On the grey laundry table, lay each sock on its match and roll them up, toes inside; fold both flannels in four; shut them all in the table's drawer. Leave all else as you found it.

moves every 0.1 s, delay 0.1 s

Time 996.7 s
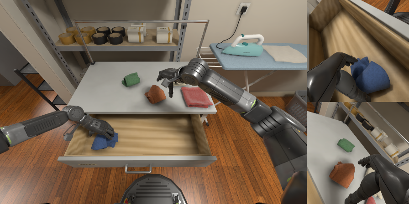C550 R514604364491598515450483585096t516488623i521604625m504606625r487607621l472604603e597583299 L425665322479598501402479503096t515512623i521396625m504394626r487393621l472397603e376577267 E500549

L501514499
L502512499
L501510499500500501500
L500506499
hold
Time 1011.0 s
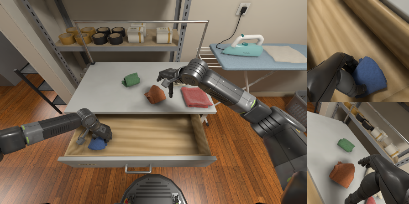C550 R514605364491598515450483585096t516488623i521604625m504606625r487607621l472604603e597584298 L420674322451587501413451503047t515484625i521423626m504423625r487422622l472420609e381580274 E500549

L504481499501500499500
L504479499500500497500
L503476499500500495500
L503474500500500493500
L504473499500500491500
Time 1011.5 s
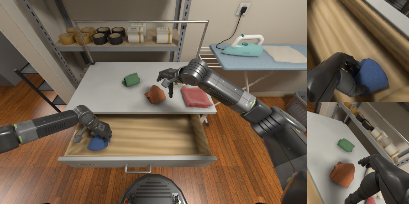C550 R514605364491598515450483585096t516488623i521604625m504606625r487607621l472604603e597584298 L422666321454589501411454503046t515484625i521423626m504423625r487422622l472420609e378577272 E500549

L504472499499500490500
L504472500500497490500
L505473500501494491500e491486491
L506474500501491492500
L508474501501490492500
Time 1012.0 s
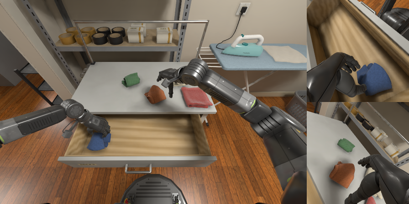C550 R514605364491598515450483585096t516488623i521604625m504606625r487607621l472604603e597584298 L424653322468595501405468499046t515484625i521423626m504423625r487422622l472420609e374571267 E500549

L509474502501490492500
L509476502501490492500
L510477503501491492500
L511479503501491493500
L511480504501491493500
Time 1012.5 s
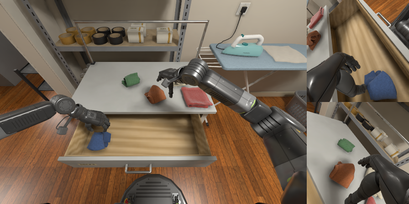C550 R514605364491598515450483585096t516488623i521604625m504606625r487607621l472604603e597583299 L428642323481598498403481483046t515484625i521423626m504423625r487422622l472420609e371567263 E500549

L511482503501491493500
L510483504501492494500
L510486503501493494500
L510488503501494495500
L508490502501495496500
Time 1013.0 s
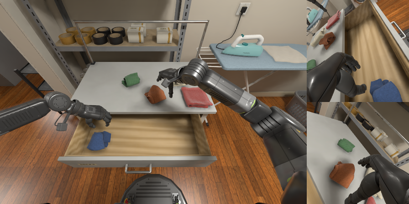C550 R514605364491598515450483585096t516488623i521604625m504606625r487607621l472604603e597583299 L434634325492600498405492470046t515484625i521423626m504423625r487422622l472420609e370565261 E500549

hold
hold
L501499499
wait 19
L498502499500502500500t500501500i500499500m500499500r500499500l500499500
L494506498500503501500t500506500i500494500m500494500r500494500l500496500
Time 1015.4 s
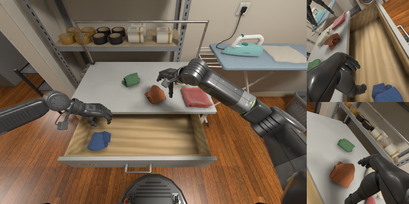C550 R514605364491598515450483585096t516488623i521604625m504606625r487607621l472604603e597584299 L436632326496600499406496466046t515484625i521423626m504423625r487422622l472420609e370565260 E500549

L491510497500505502500t500512500i500488500m500488500r500488500l500488499
L489511497500506503500t500516500i500484500m500484500r500484500l500485497
L489513496499507504500t500516500i500486500m500485500r500486500l500487496
L489514497499507504500i500490500m500490500r500491499l500493497
L489516496499508504500
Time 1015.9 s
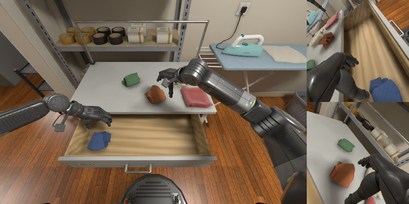C550 R514605364491598515450483585096t516488623i521604625m504606625r487607621l472604603e597583299 L431637325492600498404492475085t515503625i521404626m504403625r487403622l472403606e370566260 E500549

L488517497500509504500r500498500
L488518496500509505500
L488519497500509505500
L490520497499509505500
L492521497499509504500
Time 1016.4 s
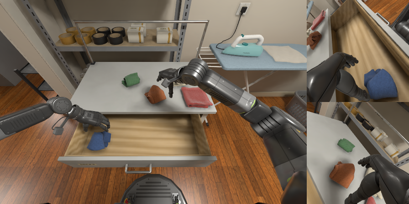C550 R514605364491598515450483585096t516488623i521604625m504606625r487607621l472604603e597583299 L424647323485599499402485489090t515506625i521400626m504401625r487400622l472401605e371568262 E500549

L493521498499509505500e505506509
L493522498500509505500e506506510
L495521499500507504500
L496521499500504503500
L497521499
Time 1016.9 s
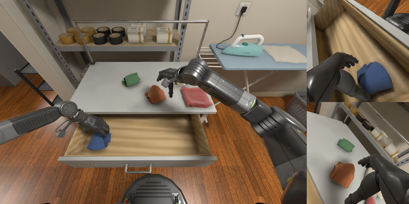C550 R514604364491598515450483585096t516488623i521604625m504606625r487607621l472604603e597583298 L420657323478598500402478502090t515506625i521400626m504401625r487400622l472401605e373572265 E500549

L497521499
L498520499501500501500
L499519499500500502500
L499517500
L500516500500500501500
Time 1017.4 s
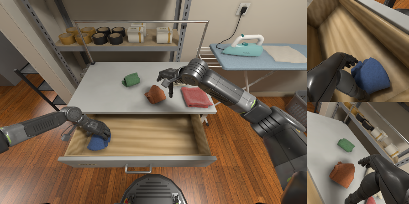C550 R514605364491598515450483585096t516488623i521604625m504606625r487607621l472604603e597583299 L419668323476597500403476503090t515506625i521400626m504401625r487400622l472401605e376577267 E500549

L500515499
L501512499501500501500
L500507499
hold
hold
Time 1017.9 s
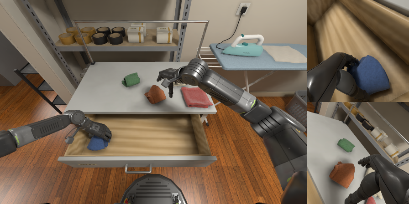C550 R514605364491598515450483585096t516488623i521604625m504606625r487607621l472604603e597583298 L419674323475597501403475503090t515506625i521400626m504401625r487400622l472401605e378580269 E500549

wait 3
L502498499500500501500t500496500i500504500m500505500r500504500l500504502
L503498499500500503500t500491500i500510500m500510500r500510500l500509504
L505498499500500503500t500490500i500510500m500512500r500511500l500510504
L505498499500500503500t500491500i500509500m500512500r500511500l501511502
L505498499500500503500t500491500i500510500m500512500r500512500l501512501
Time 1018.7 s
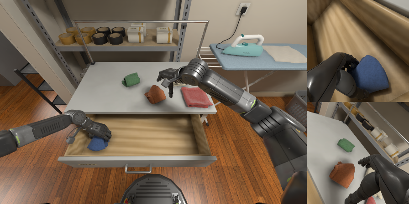C550 R514605364491598515450483585096t516488623i521604625m504606625r487607621l472604603e597583299 L419674323472596501404472503073t515498625i521410626m504410625r487409622l472409609e378580269 E500549

L505499499500500503500t500491500i500509500m500512500r500512500l500510499
L506499499500500503500t500491500i500510500m500512500r500512500l500510499
L506499499501500503500t500491500i500512500m500505500r500505500l500504500
L506498500501500503500t500491500i500506500m500505500r500505500l500504500
L505499499501500504500t500500499i500503499m500502499r500505500l500504500
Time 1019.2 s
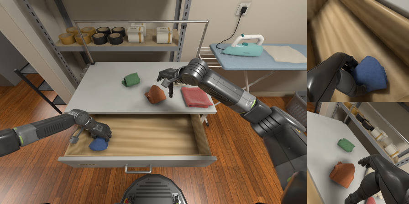C550 R514605364491598515450483585096t516488623i521604625m504606625r487607621l472604603e597583298 L421674323467595501405467503043t515485625i521425626m504427626r487426622l473426609e379580271 E500549

L505499499500500504500t501493498i500506498m500506499r500510500l500509500
L505499499500500504500t501487497i500510498m500507499
L505499499500500505500t501483497i500511498m500507499l500505500
L505499499500500505500t501487498m500505499r500503500l500503500
L506499499500500506500t500494499m500504500r500504500l500504500
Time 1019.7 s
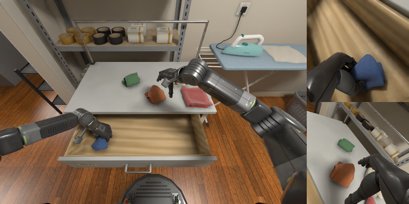C550 R514605364491598515450483585096t516488623i521604625m504606625r487607621l472604603e597583298 L423674323461592501408461503021t516472623i521436624m504435624r487436622l473435609e380581272 E500549

L506499499500500506500t500498500i500503500r500504500l500504500e505499509
L507500498500500507500t499500500r500504500l500503500
L506500499501500507500t500501500i500502500l500503500
L506500499501500508500i500501500r500502500
L506499499501500509500t500500501m500501500
